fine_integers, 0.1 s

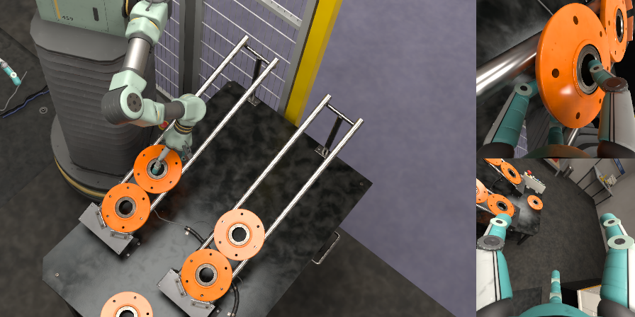R 473 -126 554, 69 53 -49, 67 -71 19, 142, tips 0 -82 147, 71 41 147, -71 41 147. L 363 336 135, 39 -21 -90, 79 -43 44, 41, tips 0 65 151, 8 -5 146, -8 -5 146. Base. Camera 1279 578 2052, -45 -1 -89, -19 98 9
47271,-12629,55412,-23061,-10724,-14526,14210,0,-8186,14667,7077,4077,14672,-7076,4076,14673,36347,33550,13455,23516,13909,3243,4079,0,6545,15107,834,-508,14648,-843,-532,14631,0,0,0

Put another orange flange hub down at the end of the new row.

47278,-12648,55407,-23060,-10724,-14519,14210,0,-8180,14669,7073,4070,14675,-7073,4070,14675,36340,33543,13457,23514,13911,3242,2145,0,3212,15007,859,-532,14663,-835,-516,14630,9,-9,-2
